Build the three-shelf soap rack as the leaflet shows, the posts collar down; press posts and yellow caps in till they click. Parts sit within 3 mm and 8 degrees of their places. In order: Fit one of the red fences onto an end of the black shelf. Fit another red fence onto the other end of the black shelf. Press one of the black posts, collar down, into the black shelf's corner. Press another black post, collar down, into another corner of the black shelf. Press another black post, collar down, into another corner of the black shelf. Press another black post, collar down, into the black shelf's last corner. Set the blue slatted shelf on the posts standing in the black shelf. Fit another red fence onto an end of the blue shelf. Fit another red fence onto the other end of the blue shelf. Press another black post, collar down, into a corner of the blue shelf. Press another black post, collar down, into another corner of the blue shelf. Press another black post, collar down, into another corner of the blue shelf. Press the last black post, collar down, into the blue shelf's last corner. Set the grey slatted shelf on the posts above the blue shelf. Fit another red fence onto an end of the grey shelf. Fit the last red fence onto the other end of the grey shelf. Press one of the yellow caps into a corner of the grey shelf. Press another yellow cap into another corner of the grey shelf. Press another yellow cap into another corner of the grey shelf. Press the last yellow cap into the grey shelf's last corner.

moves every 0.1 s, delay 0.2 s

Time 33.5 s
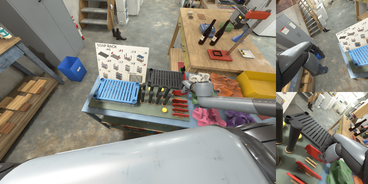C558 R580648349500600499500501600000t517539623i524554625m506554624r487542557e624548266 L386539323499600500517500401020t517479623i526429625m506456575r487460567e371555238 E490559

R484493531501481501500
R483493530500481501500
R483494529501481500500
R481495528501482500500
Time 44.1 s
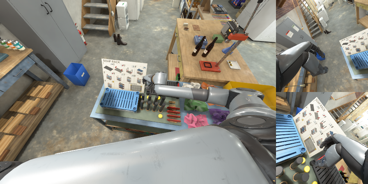C559 R516658361499600500466500594048t517515624i526579625m506579625r487540567e600587292 L386539323499600500517500401020t517479623i526429625m506456575r487460567e372559244 E490559

R490505481500517500500
R491506484500515499500
R493506488500511499500
R496506492500507499500
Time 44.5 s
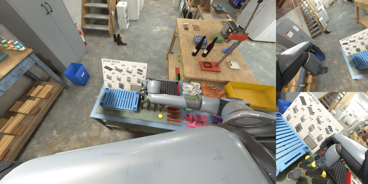C558 R512660354499600500489500599048t517515624i526579625m506579625r487540567e594596288 L386539323499600500517500401020t517479623i526429625m506456575r487460567e372559244 E490559

R499508496
R500509498
R500506499
R500503500
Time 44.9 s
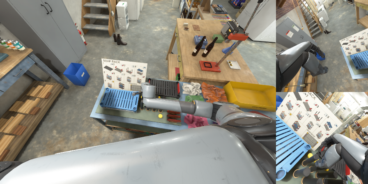C558 R511663351501600500498500600048t517515624i526579625m506579625r487540567e592600287 L386539323499600500517500401020t517479623i526429625m506456575r487460567e372559244 E490559

hold
hold
R500500500
hold
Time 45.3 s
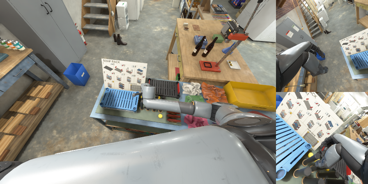C558 R511664351501600500498500600048t517515624i526579625m506579625r487540567e592600287 L386539323499600500517500401020t517479623i526429625m506456575r487460567e372559244 E490559

R500502499t500507500i499494500m500495500
R499506498499500500500
R498511498t500506500i499494500m500495500
R498515499499499501500t500505500i499493500m500495500e497501501
R499516500t500504500i499493500m500495500
